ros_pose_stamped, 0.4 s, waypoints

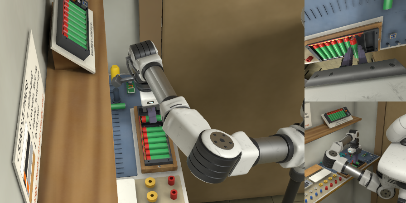R 587 -294 53, -10 2 -99, -21 -98 0, 16. Camera 899 635 1021, -23 -69 -68, -95 32 0
pose: {position: {x: 0.5867, y: -0.2939, z: 0.0528}, orientation: {x: -0.993, y: 0.105, z: 0.052, w: 0.005}}
gripper: {position: 0.0164}

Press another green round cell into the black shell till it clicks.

pose: {position: {x: 0.5871, y: -0.2937, z: 0.0472}, orientation: {x: -0.993, y: 0.107, z: 0.052, w: 0.005}}
gripper: {position: 0.0086}
